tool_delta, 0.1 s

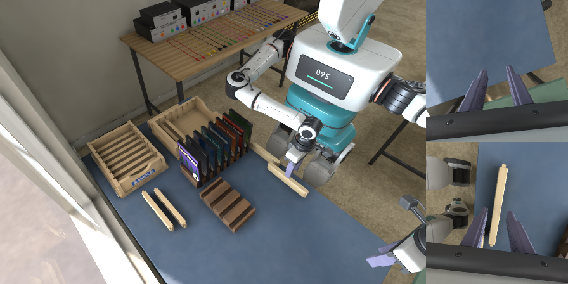R 317 844 550, 0 100 0, -74 0 -67, 38. L 430 685 179, -6 99 11, 87 0 50, 38. Base. Camera 1693, -1 77 64, 100 1 0

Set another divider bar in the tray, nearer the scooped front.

R500500509500500500500 L500500500 B500500500
